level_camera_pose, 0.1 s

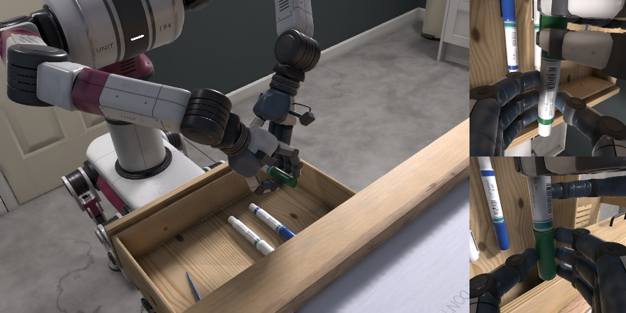R 33 559 695, 51 80 30, 61 -59 53, 17, tips 0 -19 144, 23 15 146, 0 15 146, -23 15 146. L -13 568 769, -42 81 -41, -68 -58 -45, 13, tips 0 15 144, 23 -15 147, 0 -15 147, -23 -15 146. Camera 716, -6 59 81, 99 11 0
R508640424551580530561441553017t500500500i500500500m500500500r500500500 L497642442458581459432442455013t500500500i500500500m500500500r500500500

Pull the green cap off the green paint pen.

R509639422551580530561441553001t500532483i500484493m500484494r500484494 L495642444458581459432442455000t500470483i500519491m500519491r500518492
